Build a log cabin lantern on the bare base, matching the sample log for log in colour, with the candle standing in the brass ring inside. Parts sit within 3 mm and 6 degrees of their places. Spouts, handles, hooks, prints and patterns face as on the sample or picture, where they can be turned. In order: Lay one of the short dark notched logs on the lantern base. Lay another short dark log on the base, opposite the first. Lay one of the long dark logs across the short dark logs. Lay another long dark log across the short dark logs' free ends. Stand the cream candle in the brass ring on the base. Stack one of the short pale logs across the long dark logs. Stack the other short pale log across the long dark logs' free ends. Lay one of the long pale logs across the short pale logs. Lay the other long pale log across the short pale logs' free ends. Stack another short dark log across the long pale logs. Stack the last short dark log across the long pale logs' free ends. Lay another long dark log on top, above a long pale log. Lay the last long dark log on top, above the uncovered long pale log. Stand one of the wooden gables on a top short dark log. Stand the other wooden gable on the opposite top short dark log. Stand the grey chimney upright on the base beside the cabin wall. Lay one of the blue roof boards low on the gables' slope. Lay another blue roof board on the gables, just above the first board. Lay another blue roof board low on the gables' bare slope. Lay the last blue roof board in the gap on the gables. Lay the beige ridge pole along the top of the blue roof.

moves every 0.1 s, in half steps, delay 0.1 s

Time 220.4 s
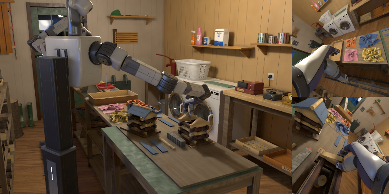C513 R570626670495599512455487589013t515532624i524561625m507560626r490542556l478542551e528558594 L386515767500600500443500418096t515512623i521394624m504394625r487393622l472396602e306512727

R498500506487500494500e507486504
R496502505489500495500
R499502504493500496500
hold
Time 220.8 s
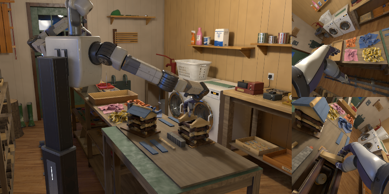C513 R570626671499600504455496589013t515532624i524561625m507560626r490542556l478542551e529556595 L386515767500600500443500418096t515512623i521394624m504394625r487393622l472396602e306512727

R498502501t502512497i499494498r500501499
hold
hold
hold
hold
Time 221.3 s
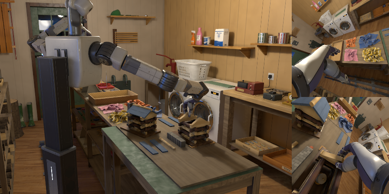C513 R570626671500600503455497589014t516532625i524561625m507561626r490543556l478542551e529556595 L386515767500600500443500418096t515512623i521394624m504394625r487393622l472396602e306512727

hold
Rt501506498i499497499m500497498
Rt501500500i500500501m500499500
Rt500498500i500502500m500502500
Rt500496500i500504500m500504500
Rt500490499i500511499m500512499r500499502l500499501
Rt500486500i500515500m500516500r500497503l501497503
Rt499489500i500511500m500512500r500498506l501498505
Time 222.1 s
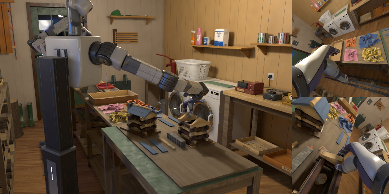C513 R570626671500600503455497589028t516525624i524568625m507568625r490542557l478541551e529556595 L386515767500600500443500418096t515512623i521394624m504394625r487393622l472396602e306512727

Rr500499504
Rt500499500r500500503
Rr500500502l500501503
Rr500500502
Rr500500502l500500502
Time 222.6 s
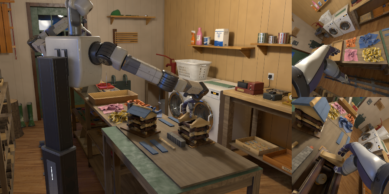C513 R570626671500600503455497589045t515517625i524576625m507577626r490540562l478539556e529556595 L386515767500600500443500418096t515512623i521394624m504394625r487393622l472396602e306512727

Rr500500502l500500501
Rr500500502l500500501
R500490500r500500502l501500501
R500472500
R494458498498494499500l501499501
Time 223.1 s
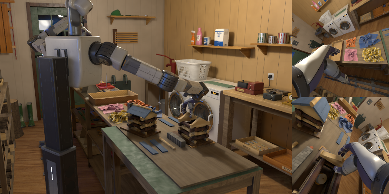C513 R570626671500600503455497589045t515517625i524576625m507577626r490540565l478540559e529556595 L386515767500600500443500418096t515512623i521394624m504394625r487393622l472396602e306512727

R485456496496482499500
R477464492494472498500
R472480490494464498500
R470494490494462498500
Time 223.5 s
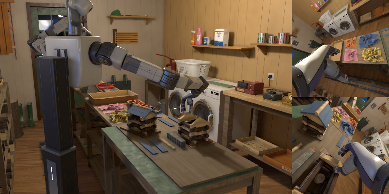C513 R568618670500600502448499585045t515517625i524576625m507577626r490540566l479539560e530552593 L386515767500600500443500418096t515512623i521394624m504394625r487393622l472396602e306512727

R470502490492462498500
R470506490492462498500
R468510489494462498500
R468512489494462498500
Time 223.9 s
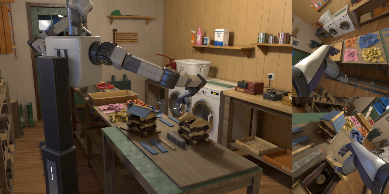C513 R561617668502600497425504566045t515517625i524576625m507577626r490540566l479539560e531552595 L386515767500600500443500418096t515512623i521394624m504394625r487393622l472396602e306512727

R468510489492462498500e501496513
R468510489492462498500e501494513
R470512490492462498500
R470514490494462498500
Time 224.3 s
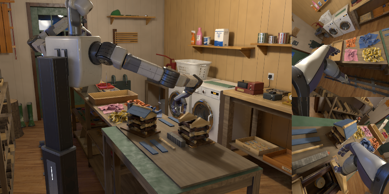C513 R555619665505600494411508546045t515517625i524576625m507577626r490540566l479539560e531552597 L386514767500600500443500418096t515512623i521394624m504394625r487393622l472396602e306511727

R468512489494462498500
R468512487493462496500
R468512487493462496500
R468512489494462498500
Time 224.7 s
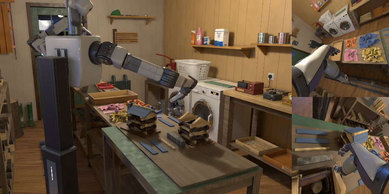C513 R548622663510599491402511516045t515517625i524576625m507577626r490540566l479539560e530553599 L386515767500600500443500418096t515512623i521394624m504394625r487393622l472396602e306511727

R468514489494462498500
R470518490492462498500
R472524490492462498500
R475534491492462498500
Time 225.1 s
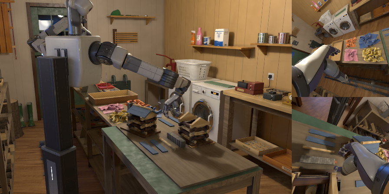C513 R542625660515598490402513489045t515517625i524576625m507577626r490540566l479539560e530554600 L386515767500600500443500418096t515512623i521394624m504394625r487393622l472396602e306511727

R477544492494462498500
R487562496494468498500
R499580502496478499500
R510578507498488499500e481526545
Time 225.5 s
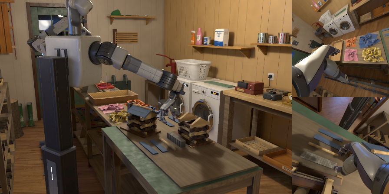C513 R538634659519598490408514463045t515517625i524576625m507577626r490540566l479539560e528558605 L386515767500600500443500418096t515512623i521394624m504394625r487393622l472396602e306511727

R513562506
R511536505
R504516501501500498500
hold
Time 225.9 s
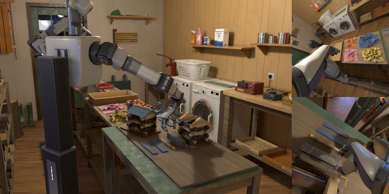C513 R540647660519598489410513458045t515517625i524576625m507577626r490540566l479539560e524562612 L386515767500600500443500418096t515512623i521394624m504394625r487393622l472396602e306512727

R501500498
hold
hold
hold
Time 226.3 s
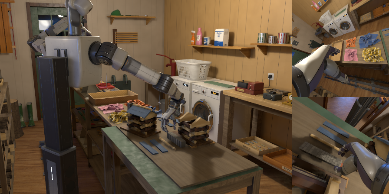C513 R540647660520597490410514458045t515517625i524576625m507577626r490540566l479539560e524562612 L386514767500600500443500418096t515512623i521394624m504394625r487393622l472396602e306512727

hold
hold
R500512500
R500526500
R500536500
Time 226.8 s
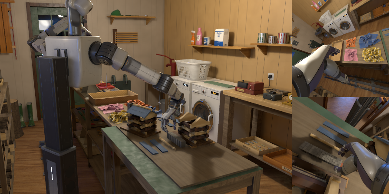C513 R540648660520597490410514458045t515517625i524576625m507577626r490540566l479539560e524563613 L386515767500600500443500418096t515512623i521394624m504394625r487393622l472396602e306512727

R500536500
R498532499
R500522500
R500512500
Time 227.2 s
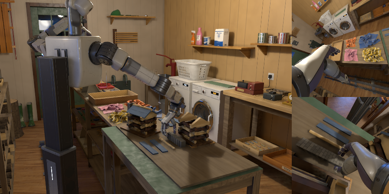C513 R540655660520597490410514458045t515517625i524576625m507577626r490540566l479539560e521566616 L386515767500600500443500418096t515512623i521394624m504394625r487393622l472396602e306512727

hold
hold
hold
Rt500506500i500495500m500495500
hold
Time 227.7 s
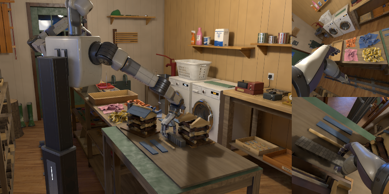C513 R540657660520597490410514458045t515517625i524576625m507577626r490540566l479539560e520567617 L386515767500600500443500418096t515512623i521394624m504394625r487393622l472396602e306512727

Ri500495500m500494500
Rt500505500i500495500m500494500
Rt500499500i500495500m500494500
Ri500495500m500499500
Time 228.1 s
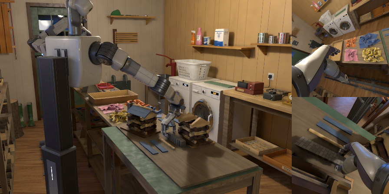C513 R540657660520597490410514458033t515522625i524571625m507571626r490540566l479539560e520567617 L386515767500600500443500418096t515512623i521394624m504394625r487393622l472396602e306512727

Rt500509498i500497499m499496498
Rt502526493i499492498m499491496r500500498l500500498
Rt503538486i498486495m499484493r500500497
Rt504539484i498482494m499481492l501500497
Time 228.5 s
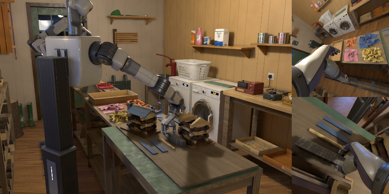C513 R540657660520597490410514458030t515523624i524568625m506569625r490540566l479539559e520567617 L386515767500600500443500418096t515512623i521394624m504394625r487393622l472396602e306512727

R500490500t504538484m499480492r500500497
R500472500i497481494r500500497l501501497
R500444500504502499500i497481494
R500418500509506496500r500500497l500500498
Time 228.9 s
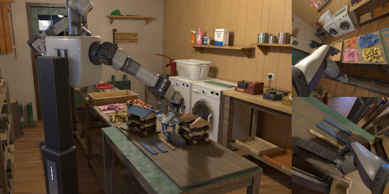C513 R540654660520597490410514458028t515525624i524568625m506569625r490540562l479539556e521566616 L386515767500600500443500418096t515512623i521394624m504394625r487393622l472396602e306512727

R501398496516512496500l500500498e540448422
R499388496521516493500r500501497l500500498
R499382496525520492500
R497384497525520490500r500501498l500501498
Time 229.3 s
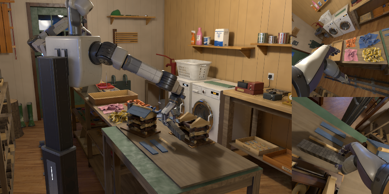C513 R540635660523597498408521466028t515526624i523568625m505569625r490540559l479540553e529556600 L386515767500600500443500418096t515512623i521394624m504394625r487393622l472396602e306511727

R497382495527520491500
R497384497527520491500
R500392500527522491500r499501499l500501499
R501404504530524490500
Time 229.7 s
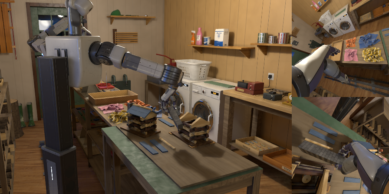C513 R540611659531594513407532485028t515526624i523568625m505569625r490541557l478541552e532545583 L386515767500600500443500418096t515512623i521394624m504394625r487393622l472396602e306511727

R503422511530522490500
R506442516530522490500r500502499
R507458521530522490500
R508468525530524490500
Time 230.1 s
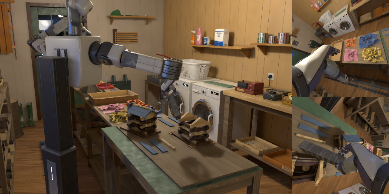C513 R541594662541587527409540508028t515526624i523568625m505568625r490542556l478542551e531537571 L386515767500600500443500418096t515512623i521394624m504394625r487393622l472396602e306511727

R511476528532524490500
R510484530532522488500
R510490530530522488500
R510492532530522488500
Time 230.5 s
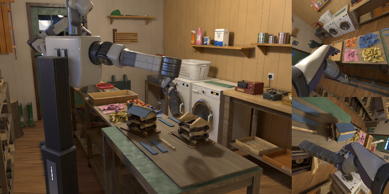C513 R543588668553576538415542533028t516526624i523568625m505568625r490543556l478542551e530534565 L386515767500600500443500418096t515512623i521394624m504394625r487393622l472396602e306511727

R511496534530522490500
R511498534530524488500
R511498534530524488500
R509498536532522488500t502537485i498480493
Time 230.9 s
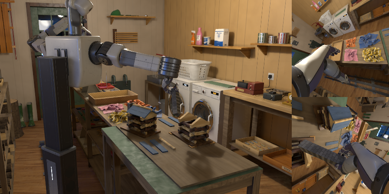C513 R546587675565563543426539555028t516526624i523568625m505568625r490543556l478542551e529534563 L386515767500600500443500418096t515512623i521394624m504394625r487393622l472396602e306511727

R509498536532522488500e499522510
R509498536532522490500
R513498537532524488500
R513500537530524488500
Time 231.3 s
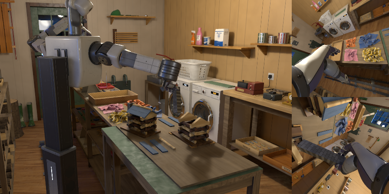C513 R549586683576547544439530574028t515525624i524568625m506568625r490543556l478542551e528539565 L386515767500600500443500418096t515512623i521394624m504394625r487393622l472396602e306511727

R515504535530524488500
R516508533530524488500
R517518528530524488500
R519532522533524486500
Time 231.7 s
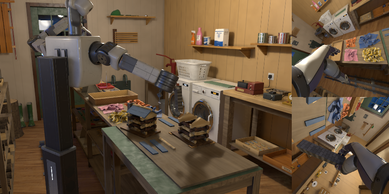C513 R552586690586532538455516588028t515525624i524568625m506568625r490543556l478542551e525554569 L386515767500600500443500418096t515512623i521394624m504394625r487393622l472396602e306511727

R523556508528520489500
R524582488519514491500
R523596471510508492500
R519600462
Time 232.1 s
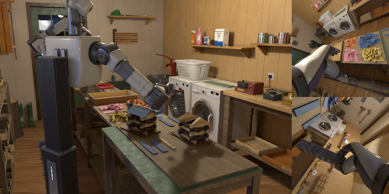C513 R557596692593520531468501595028t515525624i524568625m506569625r490543556l478542551e511576573 L386515767500600500443500418096t515512623i521394624m504394625r487393622l472396602e306511727

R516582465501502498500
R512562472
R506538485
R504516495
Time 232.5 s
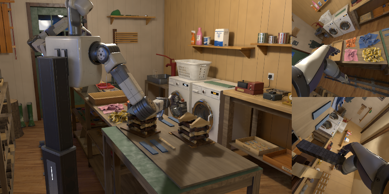C513 R560614684594518529470500595028t515525624i524568625m506569625r490543556l478542551e497588571 L386514767500600500443500418096t515512623i521394624m504394625r487393622l472396602e306511727

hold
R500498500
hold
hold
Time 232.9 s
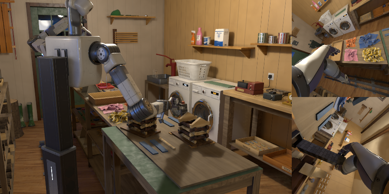C513 R561616684594518529470500596028t515525624i524568625m506569625r490543556l478542551e495589571 L386515767500600500443500418096t515512623i521394624m504394625r487393622l472396602e306511727

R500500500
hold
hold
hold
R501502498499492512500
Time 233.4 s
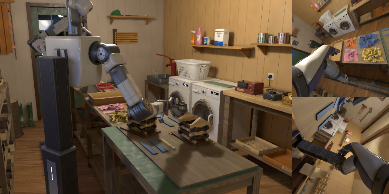C513 R561616684594518529470500596028t515525624i524568625m506569625r490543556l478542551e495589571 L386515767500600500443500418096t515512623i521394624m504394625r487393622l472396602e306511727

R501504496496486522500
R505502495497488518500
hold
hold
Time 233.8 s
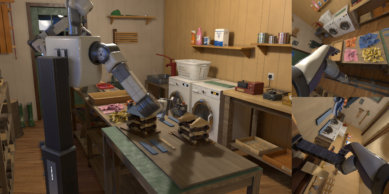C513 R561618683589528535464498593028t515525624i524568625m506569625r490543556l478542551e503582568 L387515767500600500443500418096t515512623i521394624m504394625r487393622l472396602e306511727

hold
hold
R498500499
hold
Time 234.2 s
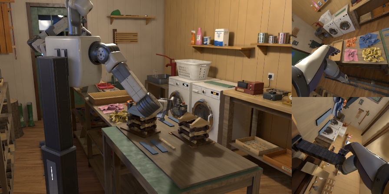C513 R561618683589528535464498593028t515525624i524568625m506569625r490543556l478542551e503582568 L386515767500600500443500418096t515512623i521394624m504394625r487393622l472396602e306511727

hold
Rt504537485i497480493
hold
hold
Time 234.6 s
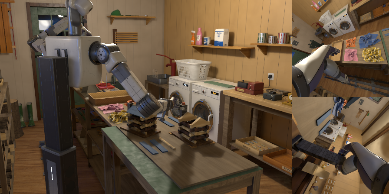C513 R561618683589528535464498593028t515525624i524568625m506569625r490543556l478542551e503582568 L386515767500600500443500418096t515512623i521394624m504394625r487393622l472396602e306511727

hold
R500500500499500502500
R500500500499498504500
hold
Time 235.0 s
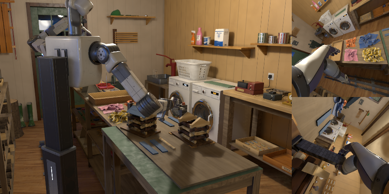C513 R561618683589529535464498593028t515525624i524568625m506568625r490543556l478542551e503582568 L386515767500600500443500418096t515512623i521394624m504394625r487393622l472396602e306511727

R500500500
R500508500
R500516500
R500518500
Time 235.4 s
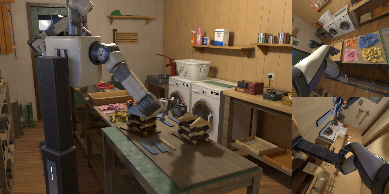C513 R561619683588530536463498593028t515525624i524568625m506568625r490543556l478542551e504581568 L386515767500600500443500418096t515512623i521394624m504394625r487393622l472396602e306511727

R500514500
R500510500
R498508499
hold
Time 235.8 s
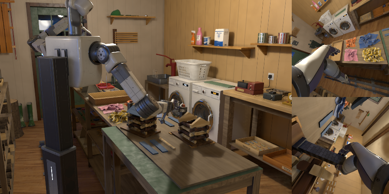C513 R561622683588530536463498593028t515525624i524568625m506569625r490543556l478542551e501584569 L386515767500600500443500418096t515512623i521394624m504394625r487393622l472396602e306511727

R500500500
hold
R500500500
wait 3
R500492500
R500482500
